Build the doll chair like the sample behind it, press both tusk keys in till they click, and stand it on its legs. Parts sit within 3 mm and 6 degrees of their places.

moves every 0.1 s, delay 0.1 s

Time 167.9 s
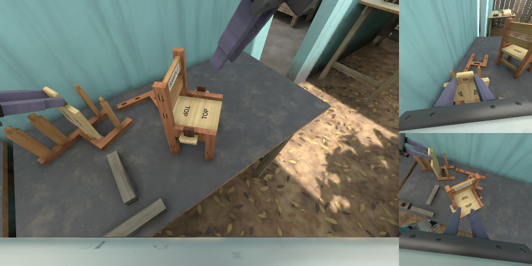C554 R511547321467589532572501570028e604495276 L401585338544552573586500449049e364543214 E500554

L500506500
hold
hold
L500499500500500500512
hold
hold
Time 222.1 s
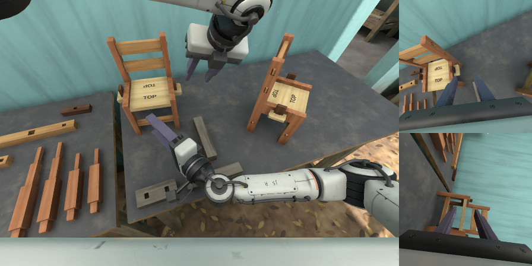C554 R466601328432503573497400502054e586591279 L499583358470585543595524518050e453508298 E500554

R500501500
hold
hold
hold
hold
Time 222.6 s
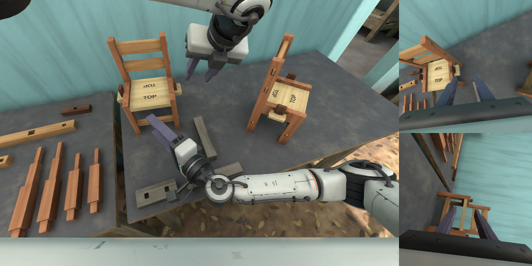C554 R466601328432503573497400502054e586591279 L499583358470585543595524518050e453508298 E500554

hold
hold
hold
hold
hold
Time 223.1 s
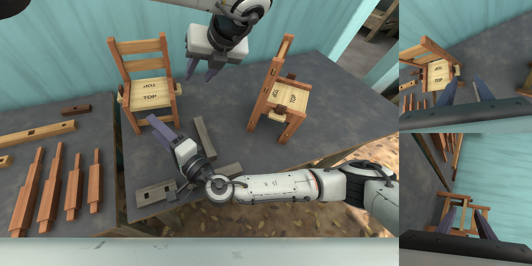C554 R466601328432503573497400502054e586591279 L499583358470585543595524518050e453508298 E500554

done
